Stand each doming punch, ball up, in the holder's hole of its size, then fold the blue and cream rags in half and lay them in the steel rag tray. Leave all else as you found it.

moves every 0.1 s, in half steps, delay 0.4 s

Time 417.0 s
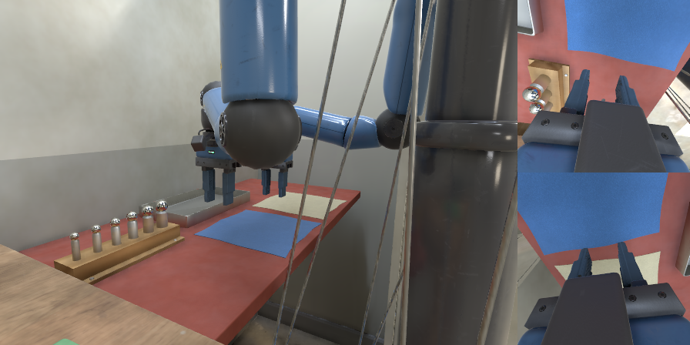C509 R513552464500600500414500552042e579501420 L479546418499600500587501451042e499500342

hold
R500500500
R500502500 L501502498
R500512500 L501512498
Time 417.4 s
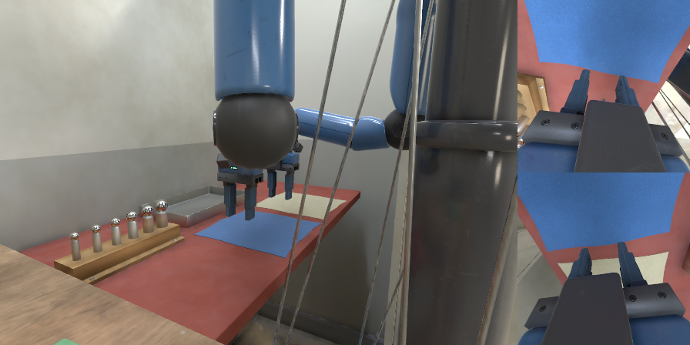C509 R516553463500600500413500549042e582501419 L489553417499600500587500451042e498500338

R500526500 L500526500
R500544500 L500542500
R500554500 L499552497
R500546500 L499548497
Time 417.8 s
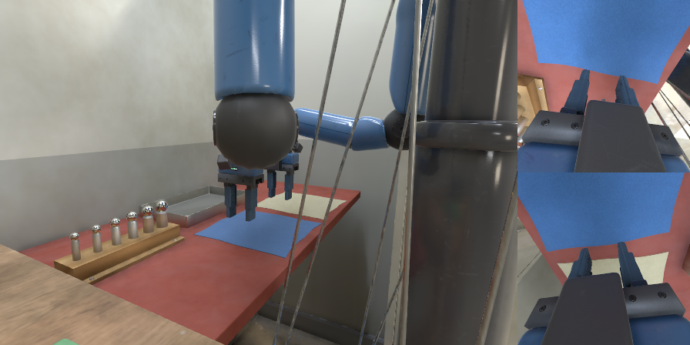C509 R516553463500600500413500549042e582501419 L489554417500600500587500451042e498500338

R500532500 L501534498
R500524500 L500522500
R500518500500500500491 L500516500500500500491
R500508500 L500510500
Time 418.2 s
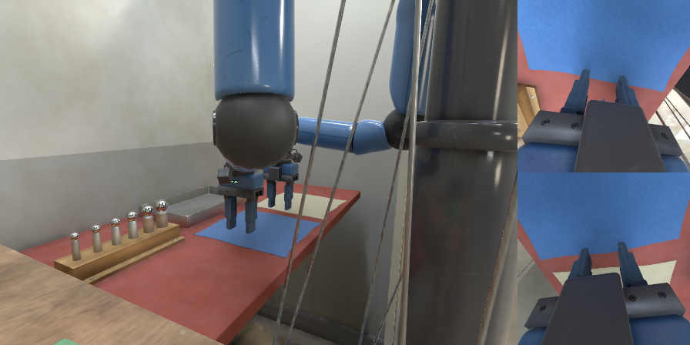C509 R516562463500600500413500549042e582501419 L489562417500600500587500451042e498500338

R500506500500500500490 L500506500500500500490
hold
R500508500 L500508500500500500490
R500508500500500500490 L500510500500500500490
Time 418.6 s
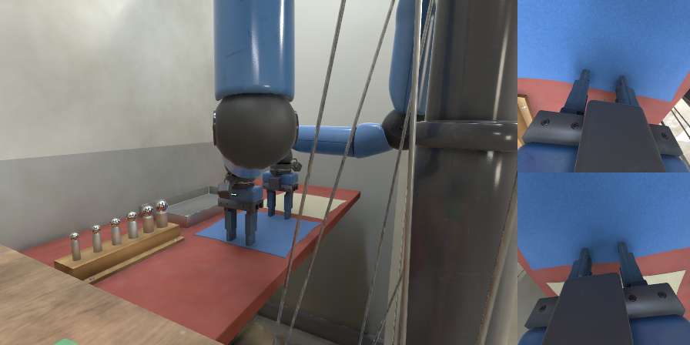C509 R516568464500600500413500549042e581501419 L489568417500600500587500451042e498500338

R500510500500500500490 L500510500500500500490
R502508501500500500490 L498510499500500500490
R502508501500500500490 L497508501500500500490
R500506500498500499490 L497506501500500500492
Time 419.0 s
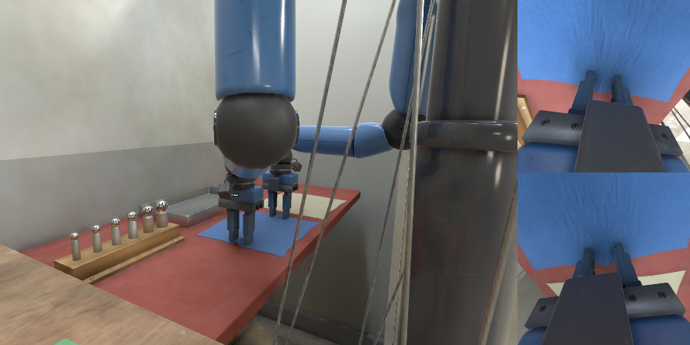C509 R516568463500600500413500549033e581501419 L489568417500600500587500451030e498500338

L497506501500500500494
R500506500500500500491
R502506501500500500493
R503506499
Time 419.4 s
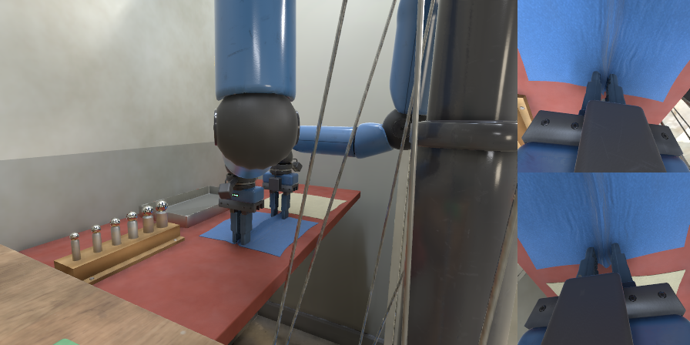C509 R516568463500600501413499549024e581501419 L490568417500600500587500451013e498500338

R503506499500500500495
hold
hold
R500494500 L500494500
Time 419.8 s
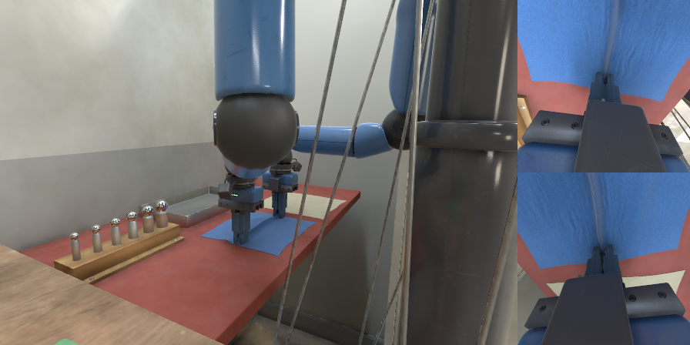C509 R515568463500600500413500549007e581501419 L489568417500600500587500451004e498500338

R500478500 L500480500
R500458500 L500458500500500500495
R501440498 L500440500
R501422498 L501422498
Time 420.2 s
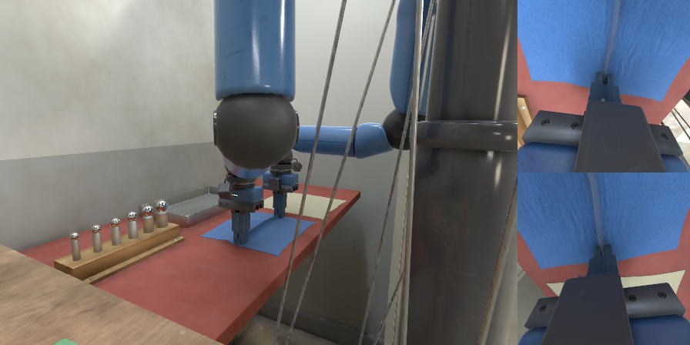C509 R516568463500600501413499549002e582501419 L489568417500600500587500451004e498500338

R499406502 L500406500
R490400508500498500500 L490400508
R479404518501500503500 L478404519502500504500
R458420535505500510500 L460420536507500512500
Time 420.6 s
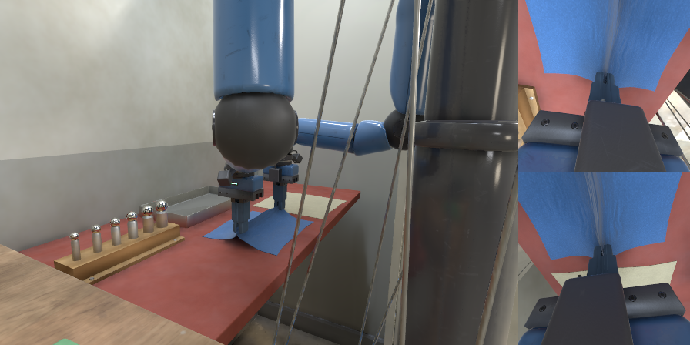C509 R516560463500600500413499549002e582501418 L489560417500600500587500451003e498500337

R441438552508500517500 L441438552511500519500
R428458561510500518500 L428456561510500518500
R423472565511500516500 L423472565506500516500
R421486568509500513500 L420488570506500513500
